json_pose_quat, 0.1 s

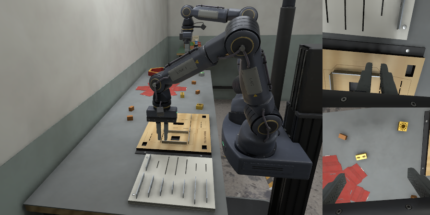R 373 -361 276, 0 0 -100, 0 100 0, 110. L 428 232 51, 0 -1 -100, 100 1 0, 14. Base. Camera 282 1065 512, 16 -91 -37, -99 -17 -3
{"right": {"position": [0.373, -0.361, 0.276], "rotation": [0.001, 0.000, -1.000, 0.000], "gripper": 0.110}, "left": {"position": [0.428, 0.232, 0.051], "rotation": [0.003, 0.702, 0.712, -0.002], "gripper": 0.014}, "base": [0.000, 0.000, 0.000]}

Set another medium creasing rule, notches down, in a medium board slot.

{"right": {"position": [0.373, -0.362, 0.276], "rotation": [0.000, 0.000, -1.000, 0.001]}, "left": {"position": [0.445, 0.286, 0.050], "rotation": [0.002, 0.702, 0.712, 0.001]}}
